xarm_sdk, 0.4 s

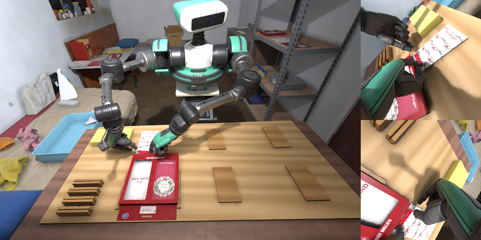R 563 -298 47, -26 52 -82, -12 -85 -50, 5, tips 15 32 125, 15 61 126, 6 44 74, -10 40 66, -22 39 59. L 573 -159 28, 7 2 -100, -3 100 2, 0, tips 33 -78 94, 29 -110 121, 5 -40 64, -10 -38 59, -22 -38 55. Base. Camera 1025 -60 542, -79 -5 -60, -3 100 -5
right.set_servo_cartesian([563.3, -298.3, 47.3, -148.2, 16.5, 2.0])
right.set_gripper_position(49)
right.move_thumb(15.1, 32.1, 124.9)
right.move_index(15.4, 61.1, 125.6)
right.move_middle(6.4, 44.1, 73.8)
right.move_ring(-10.1, 40.3, 66.0)
right.move_little(-21.7, 39.3, 59.4)
left.set_servo_cartesian([572.9, -158.6, 28.2, 178.7, 3.8, -178.4])
left.set_gripper_position(0)
left.move_thumb(32.9, -77.7, 94.5)
left.move_index(28.9, -110.3, 121.1)
left.move_middle(5.3, -40.5, 64.0)
left.move_ring(-10.1, -37.9, 59.0)
left.move_little(-22.0, -37.6, 54.8)
base.move(0.0, 0.0, 0.0)

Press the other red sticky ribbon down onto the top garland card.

right.set_servo_cartesian([566.5, -318.5, 71.3, -148.6, 15.9, 5.6])
right.set_gripper_position(130)
right.move_thumb(15.1, 26.1, 124.8)
right.move_index(15.4, 68.1, 125.6)
right.move_middle(6.3, 44.1, 73.9)
right.move_ring(-10.2, 40.3, 65.4)
right.move_little(-21.5, 39.0, 59.1)
left.set_servo_cartesian([572.7, -163.9, 41.1, 177.1, 3.9, -178.7])
left.move_thumb(32.9, -77.6, 94.5)
left.move_index(27.6, -98.8, 125.2)
left.move_middle(5.3, -40.5, 63.9)
left.move_ring(-10.2, -37.3, 58.9)
left.move_little(-21.5, -37.2, 55.2)
base.move(0.0, -0.1, 0.0)
